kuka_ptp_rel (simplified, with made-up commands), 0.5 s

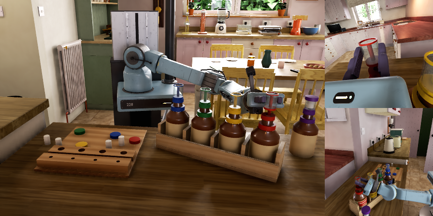R joints -64 105 -102 70 134 -18 160, 770 321 222, 93 -16 34, -18 -98 2, 32. Torso joints 470. Base. Camera 1453 -63 464, -93 13 -35, 13 99 1

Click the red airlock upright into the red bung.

PTP_REL {A1 0.11, A2 1.28, A3 0.92, A4 -0.82, A5 0.97, A6 -1.88, A7 0.87}
GRIP(22.1)
